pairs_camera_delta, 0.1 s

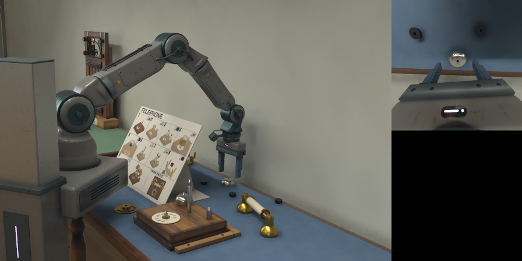R 127 154 1783, -3 97 22, -66 -19 72, 76. Base. Camera 606, 2 -97 -23

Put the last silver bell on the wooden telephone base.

position x=+0 y=+2 z=+0
